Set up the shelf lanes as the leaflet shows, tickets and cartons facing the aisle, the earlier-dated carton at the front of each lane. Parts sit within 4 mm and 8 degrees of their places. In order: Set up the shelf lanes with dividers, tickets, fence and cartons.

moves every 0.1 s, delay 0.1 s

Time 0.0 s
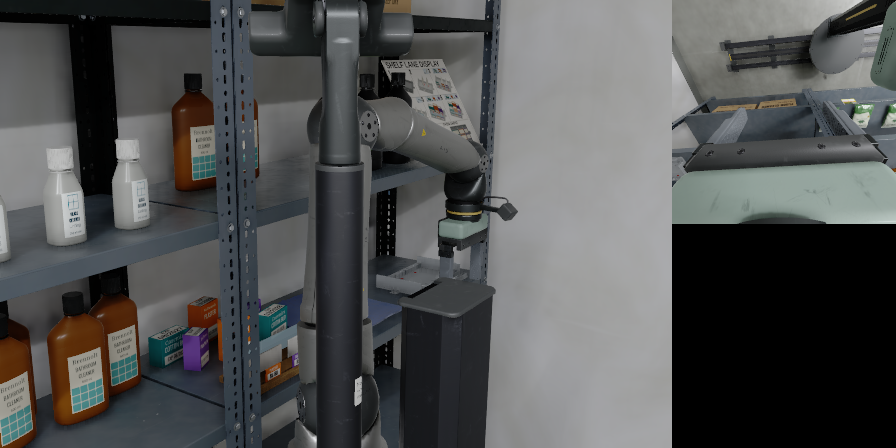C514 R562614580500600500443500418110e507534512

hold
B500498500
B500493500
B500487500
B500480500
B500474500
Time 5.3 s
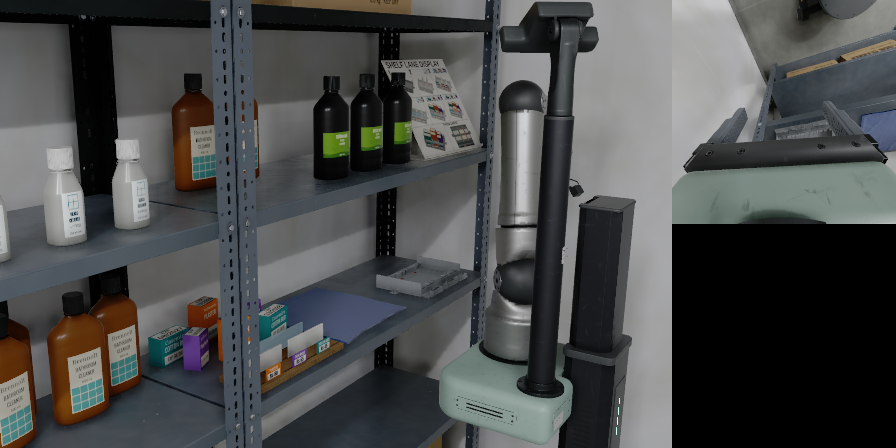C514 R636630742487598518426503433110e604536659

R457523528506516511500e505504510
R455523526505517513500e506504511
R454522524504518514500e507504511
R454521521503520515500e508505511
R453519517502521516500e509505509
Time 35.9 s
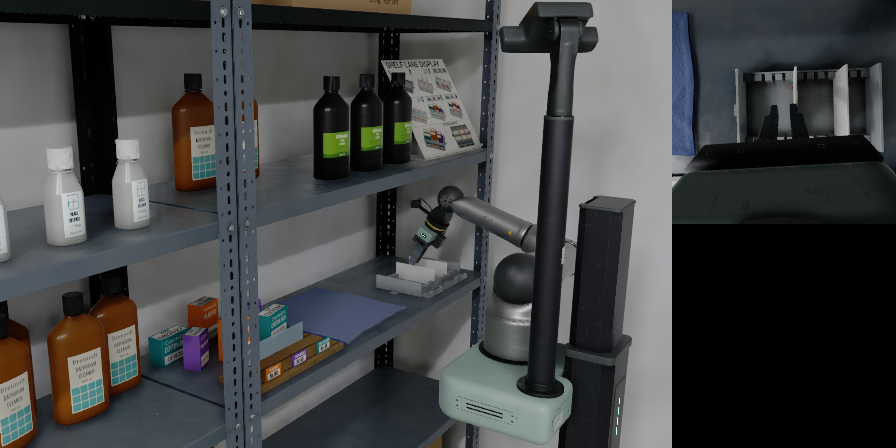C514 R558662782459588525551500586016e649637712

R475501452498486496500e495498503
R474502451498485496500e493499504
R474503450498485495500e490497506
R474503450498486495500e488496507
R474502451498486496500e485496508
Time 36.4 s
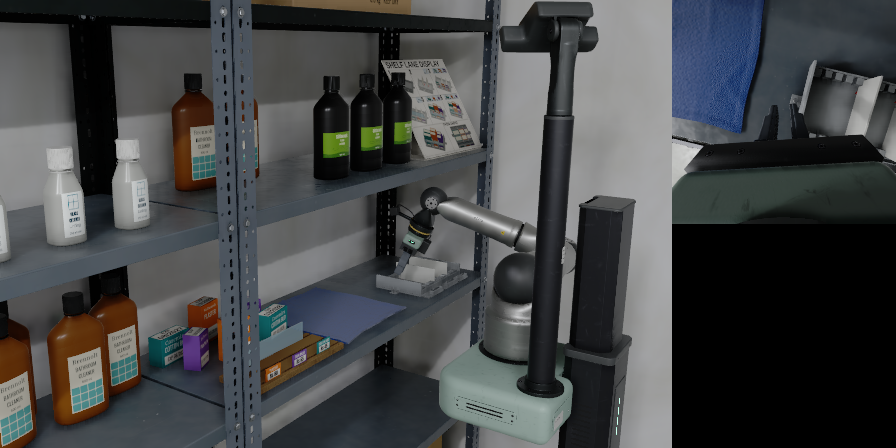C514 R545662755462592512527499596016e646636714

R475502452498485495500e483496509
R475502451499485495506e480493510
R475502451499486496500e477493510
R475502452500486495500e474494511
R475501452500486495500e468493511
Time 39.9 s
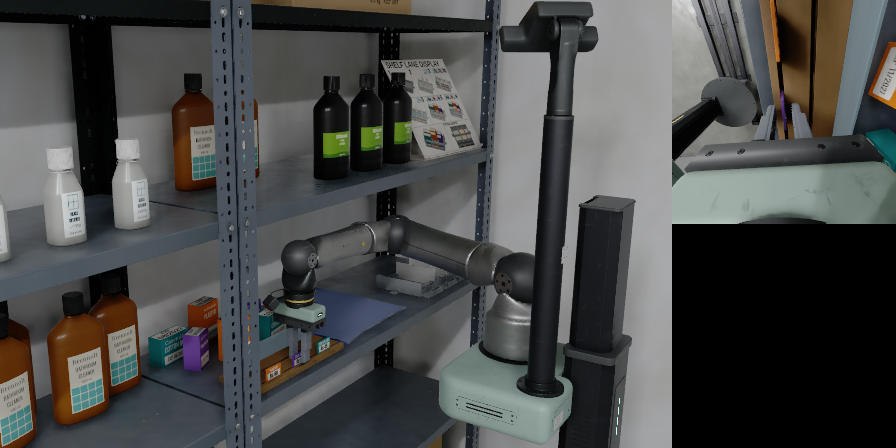C514 R483674633499600501418499557022e541620703

hold
R500500500500500500478
hold
hold
hold
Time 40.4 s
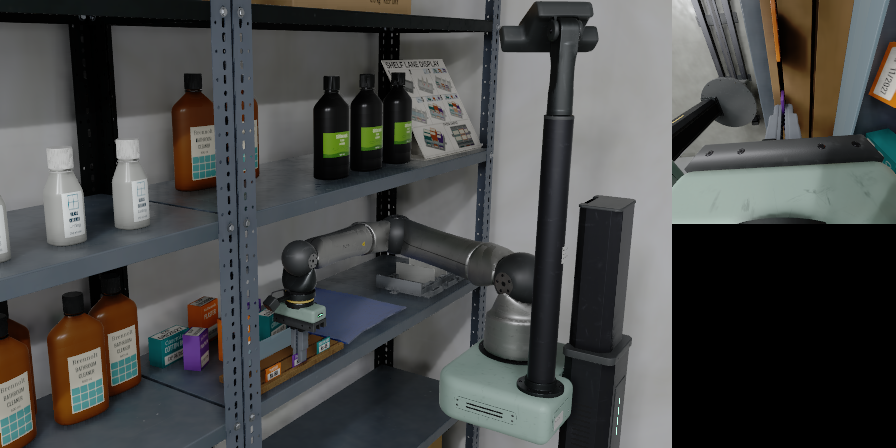C514 R483675633499600501418499557003e541620703

R500499500
R500496500
R500492500
R500489500
R500488500
R500493500
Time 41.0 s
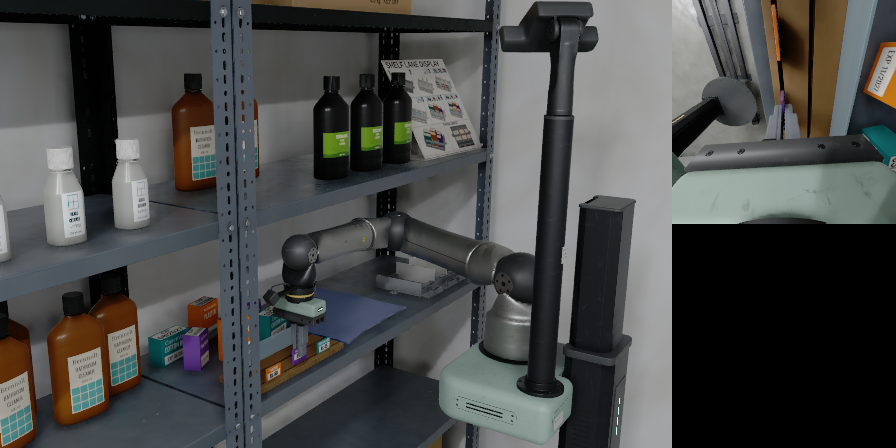C514 R483671633499600501418499557003e541618703

hold
hold
R513499504499500499500
R528498510e521504517
R539497518e531502522
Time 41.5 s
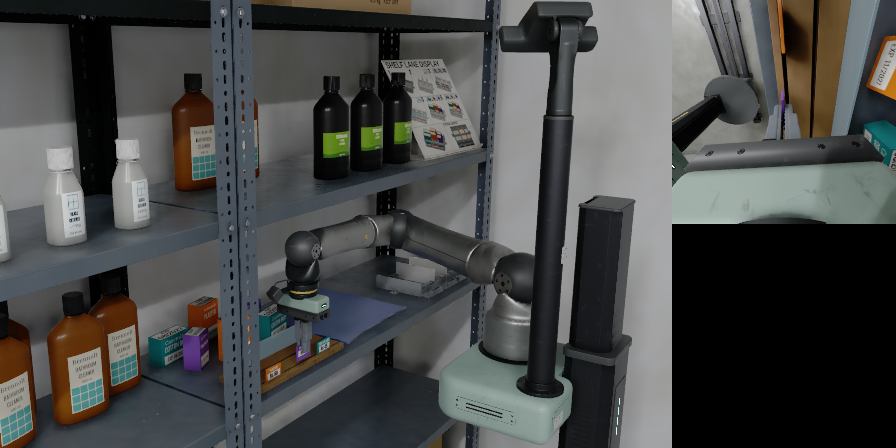C514 R487669634500600500418500557003e542617704

R543497523e540500526
R545497529e546502526
R543498533e550503524
R540500537501499499500e554502522
R537499540e554504517
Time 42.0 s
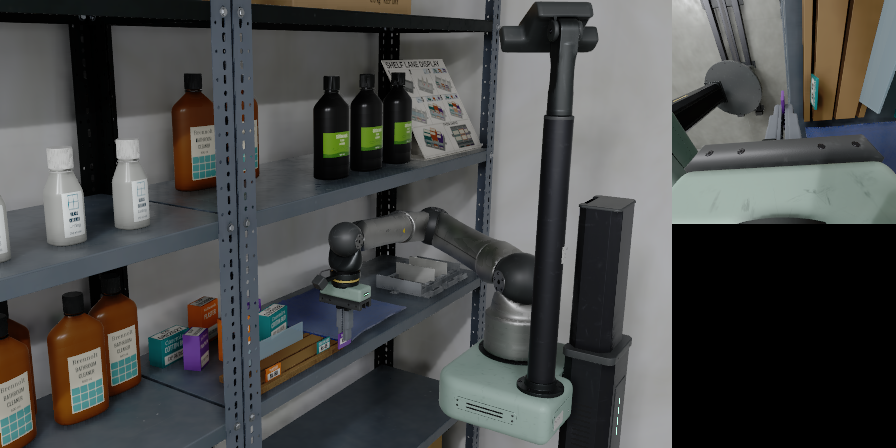C514 R510668650500600500418500557003e565618718

R535499543501500498500
R533500544e562486509
R531499544501500499500e563485505
R530498545501500499500e558497501
R529499546501500499500e555505498
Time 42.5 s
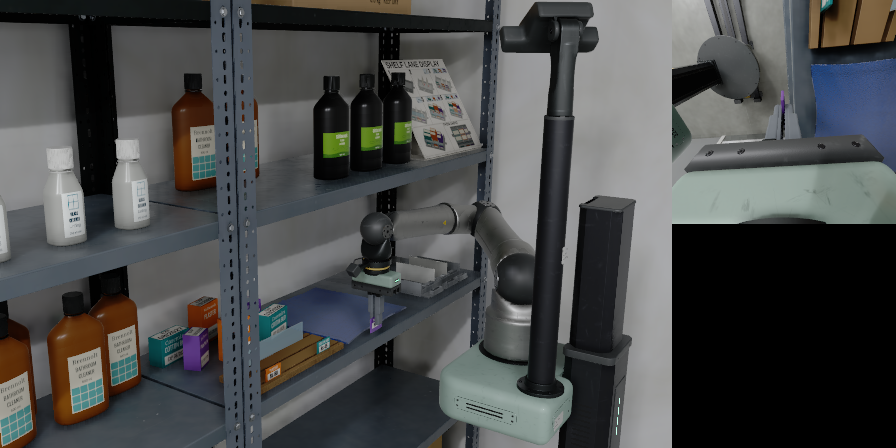C514 R529667674501600502417500556003e598616725

R528499547e553507495
R527499547501500499500e550494491
R526499547502500499500e546485488
R526499547
R526498548501500499500
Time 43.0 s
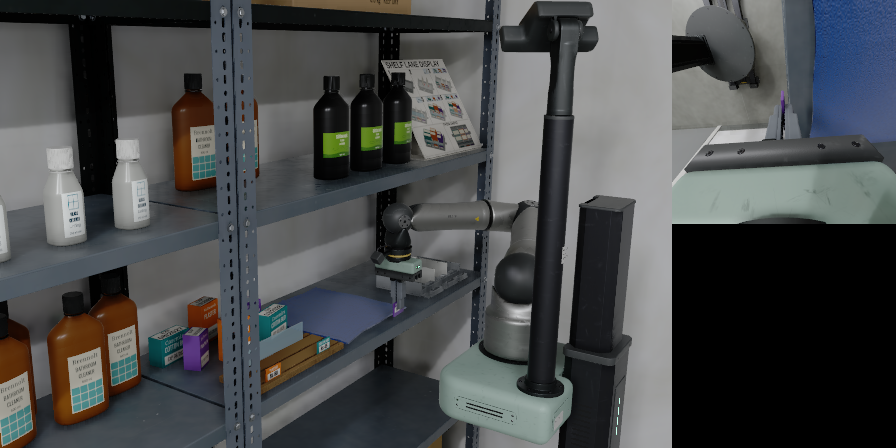C514 R544667700502600503417500556003e627615721

R526498549501500499500e531502488
R526499548e527507489
R526499547501500499500e523505490
R525498548502500499500e519502491
R526498548e515502492
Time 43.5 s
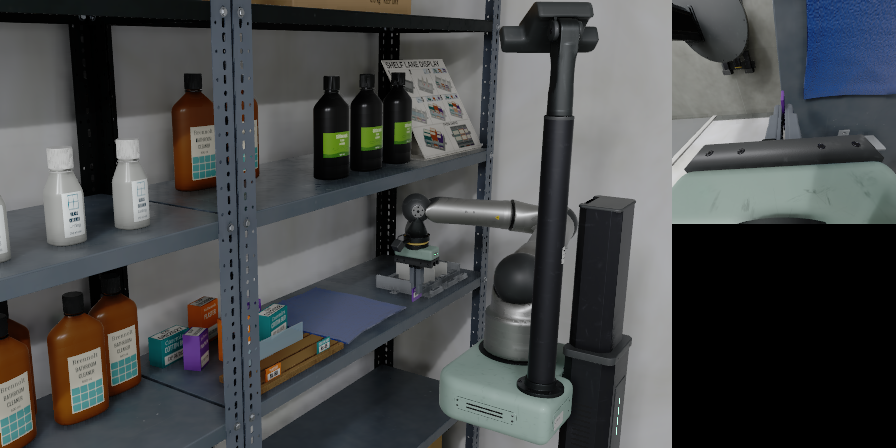C514 R558666727504600504417501556003e644616715

R527499547e512501493
R527499547501500499500e511502494
R526498547e507500496
R527499547502500499500e505500497
R527499547e503500498
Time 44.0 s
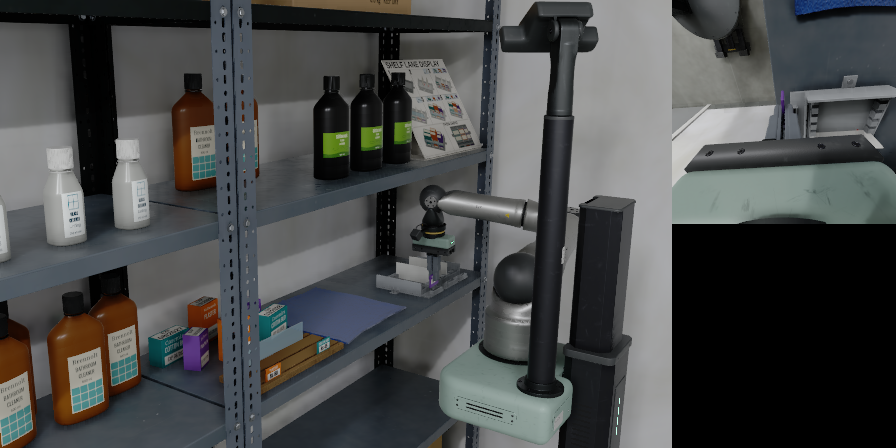C514 R573665754505600505417501556003e651617712

R527499546
R528499546e498500501
R528501546502500499500e494502504
R527503546e490501506
R525505544e488502507
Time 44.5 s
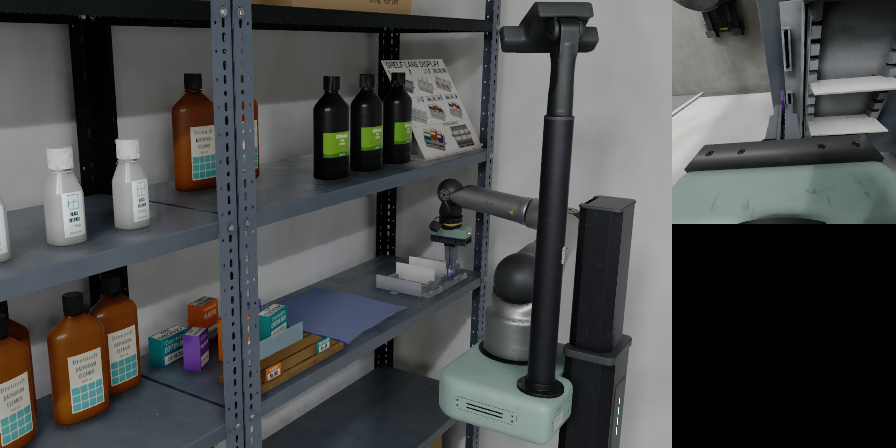C514 R588666779505600507417501556003e650617712

R522506540e486503508
R516507531502501499500e487504508
R509506521e490502505
R504505511e495501502
R500504504
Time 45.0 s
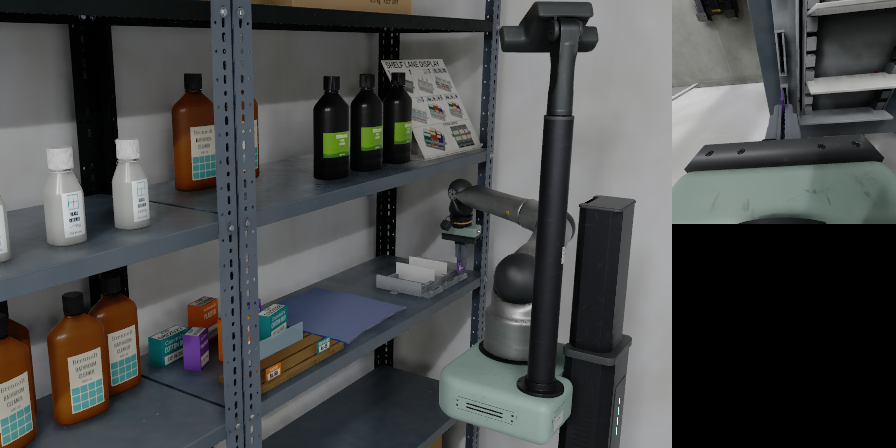C514 R598669796506599508418501557003e643619716

hold
R499501500
hold
hold
R500502499
R500504499
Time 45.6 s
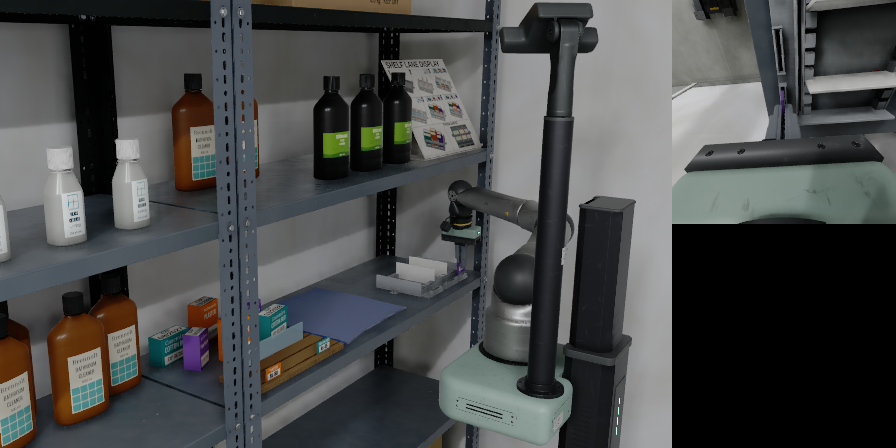C514 R598670797506599509418500557003e643619716

R500505500
R499505500
R498504498
R498503497500500501500
R499502498498500502500
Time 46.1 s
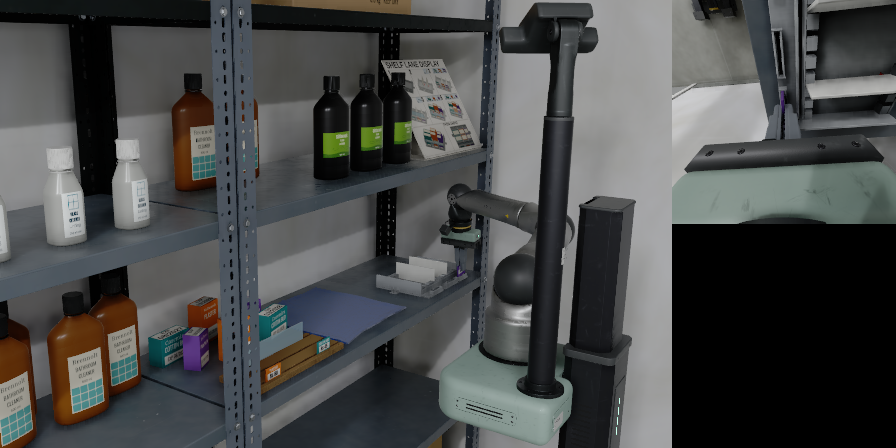C514 R598672796506599509418500557003e643620716

R499503499495500504500
R500504500493499504500
R500504500494499504500
R500505500496500502500
R500504499
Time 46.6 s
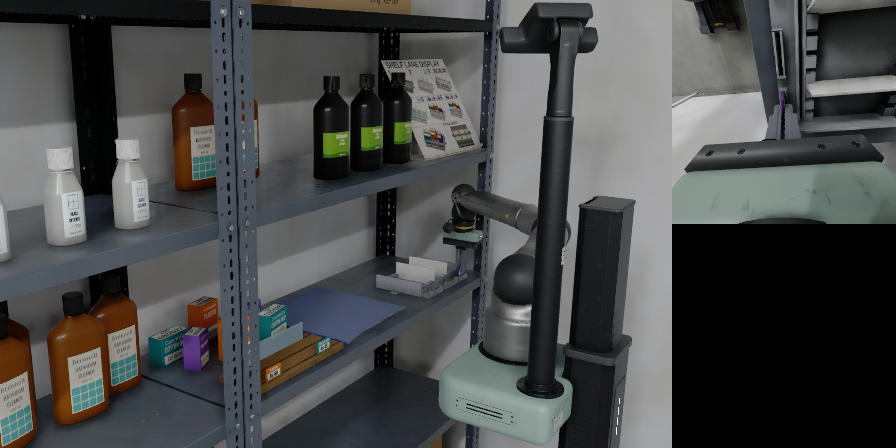C514 R598674797500600501418499557003e641622717

R500503499
hold
hold
hold
R500501499500500500513
hold
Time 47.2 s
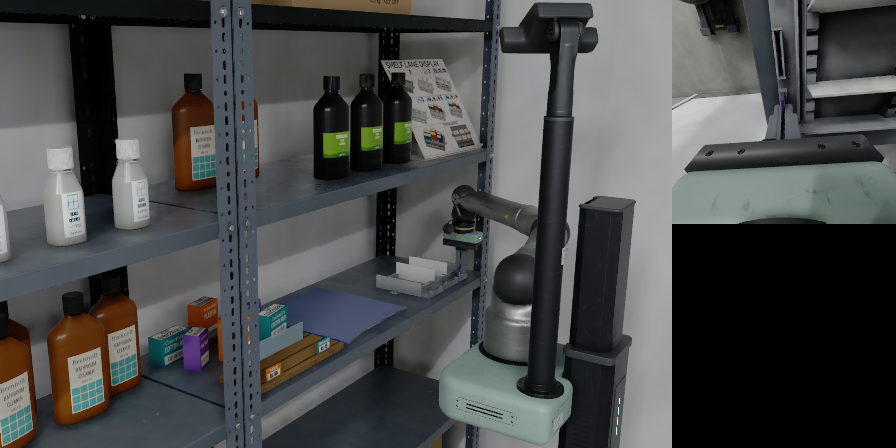C514 R598674797500600500418500557004e641622717

R500501500
hold
hold
hold
R499488500
R499478499
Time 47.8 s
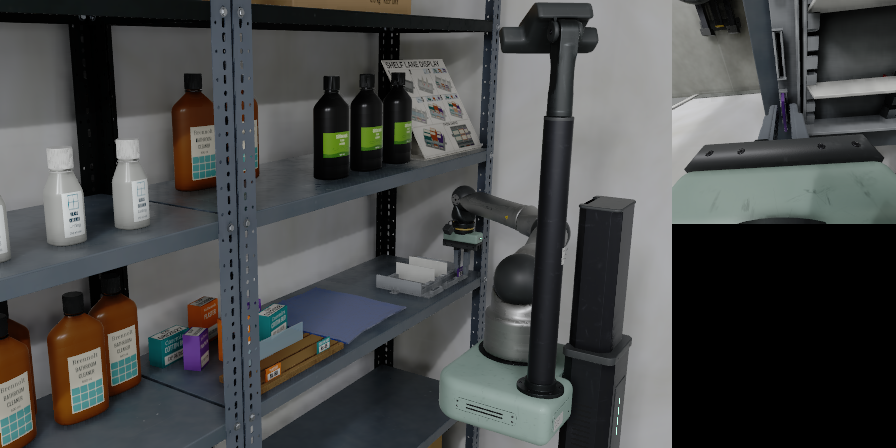C514 R598674797500600500418500557016e641623717

R496481491
R491490481499500501500
R484494469498500501500e516502492
R479496461498500501500e517505492
R474497456498500501500
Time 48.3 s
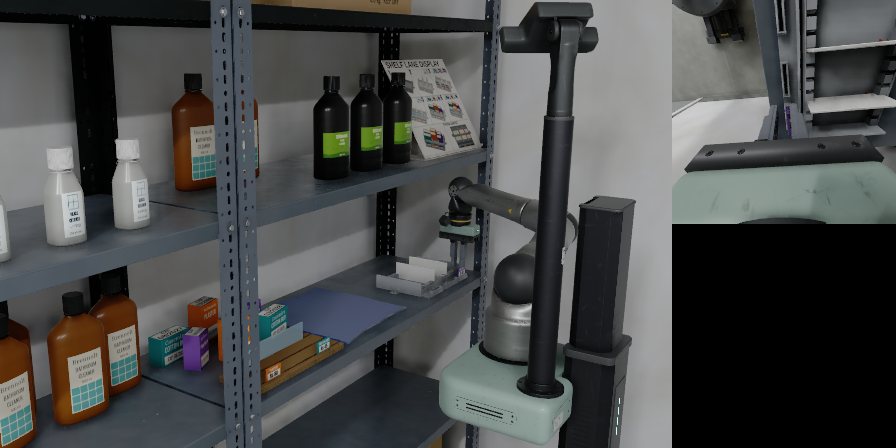C514 R592667786499600499418500557016e645619715

R472497455498500501500
R471497454498500502500e509503495
R470498455498500502500e504504498
R469499455497500501500e500501500
R468499455497500501500e497501502
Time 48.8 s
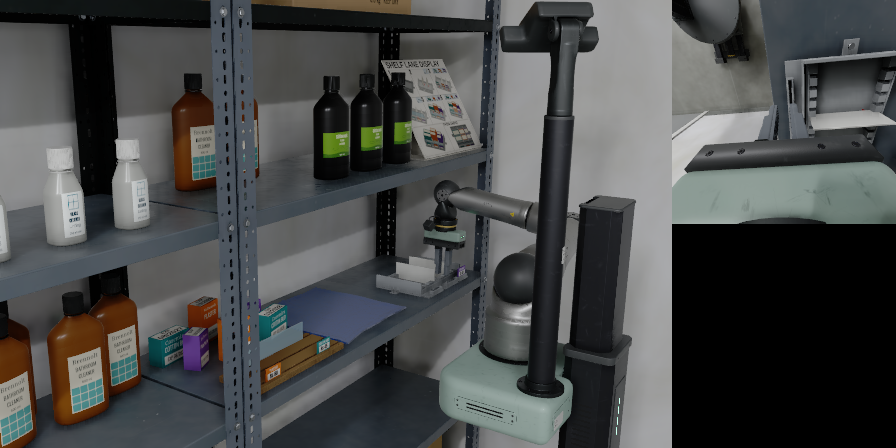C514 R577665761497600496418500557016e652620711

R468500456498500502500e495501503
R467500456498500502500e494503504
R467500456497500502500e490502506
R467501457e488500507
R468501457498500501500e483501509
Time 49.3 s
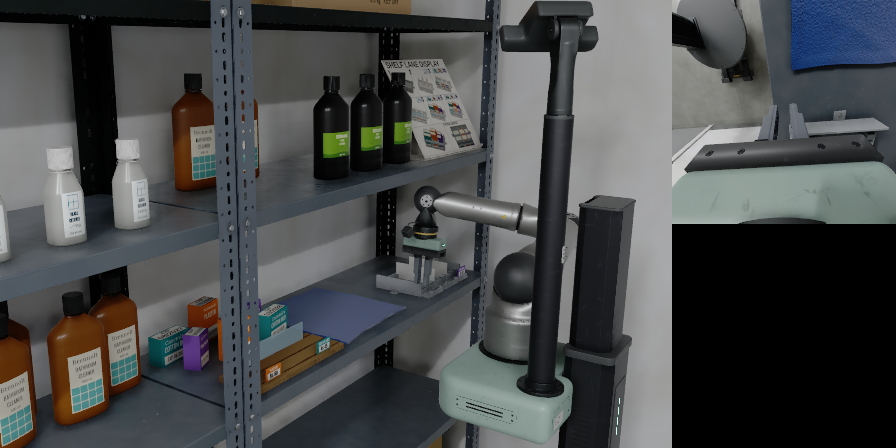C514 R559665737494600493418500557016e649621713

R467500457497500502506e480502510
R467501457e479498510
R468501457498499501500e474499511
R468500457498499501500e473498511
R468500457498500502500e470497510
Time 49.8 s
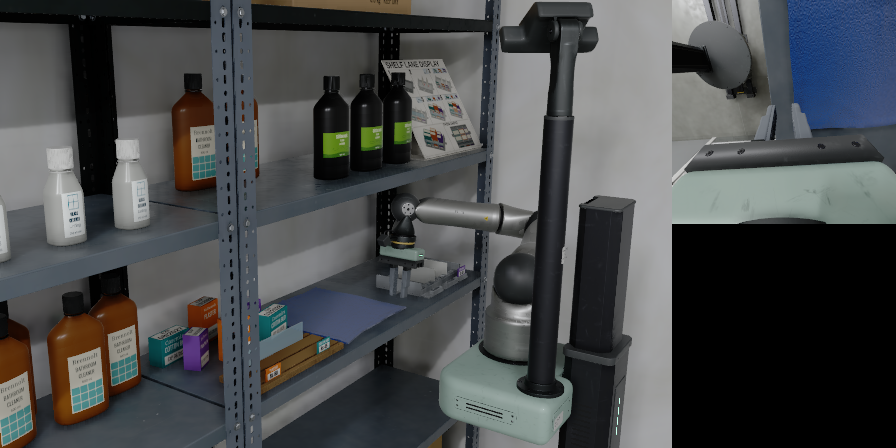C514 R542665712493599490417500556022e637620719

R467499457498500502500e466497510
R467498458498500501500e462496510
R468499457498500501500e462497509
R468499457498500502500e458497506
R468498457498500502500e456495504
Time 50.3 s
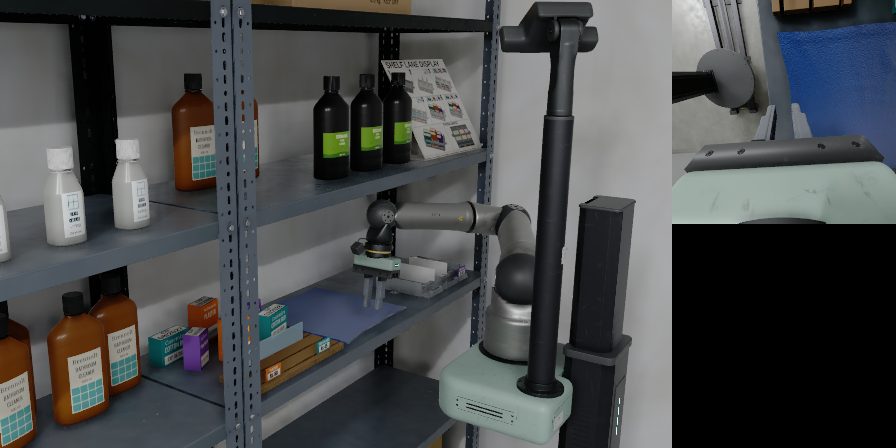C514 R524665688490599487417500556022e617618724

R468498457498500501500e453495502
R468499457498500501500e452497500
R468499457498500502500e453496497
R468499457498500502500e452495494
R468500457498500502500e452495491
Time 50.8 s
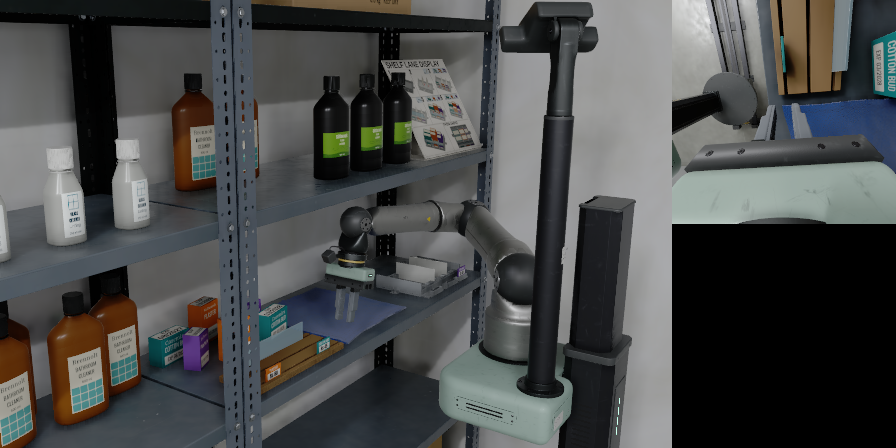C514 R506664664488598483418500557022e591615724

R467500458e451497488
R468500457498500501500e451499485
R468502457498500501500e452499482
R468503457e453498479
R468502457499500502500e455498476
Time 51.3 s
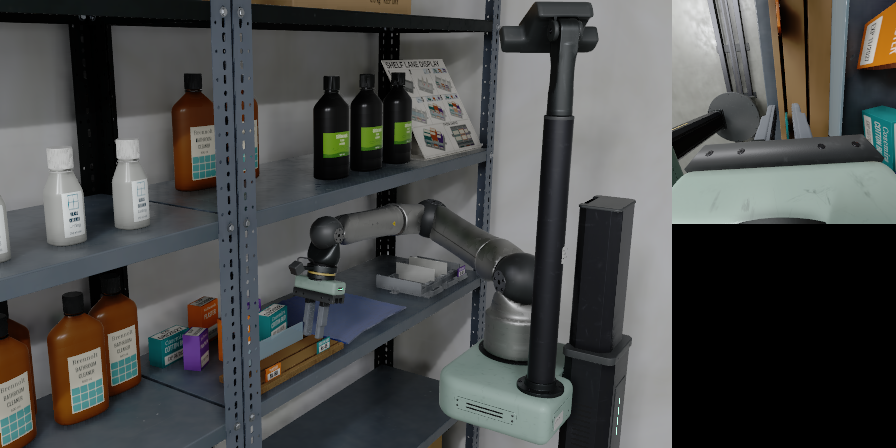C514 R488665640487597480418500557022e563613716

R469503457e458500475
R471503460499500501500e461502474
R474503463499500501500
R481502472
R486501481
